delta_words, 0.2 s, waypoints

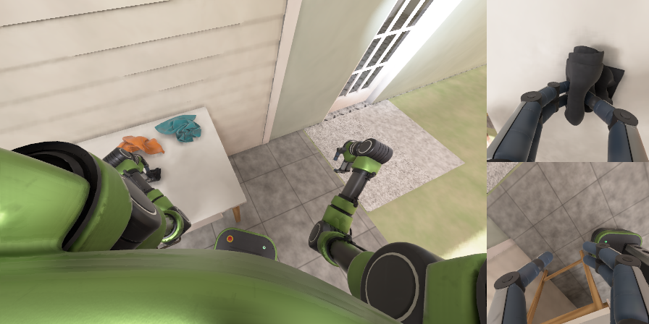R 459 699 371, 0 100 0, -8 0 -100, 45, tips 0 -32 145, 12 31 147, -12 31 147. L -500 794 336, 6 97 -22, -24 23 94, 11, tips 0 26 145, 12 -3 147, -12 -2 146. Base. Camera 1645, 0 88 48, 100 0 0

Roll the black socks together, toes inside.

R right 0 tipaway 0 open 1t500500500i500500500m500500500 L left 2 up 5 away 6 tipnear 10 tipright 3 close 11t500490497i500508496m500508496 B500500500
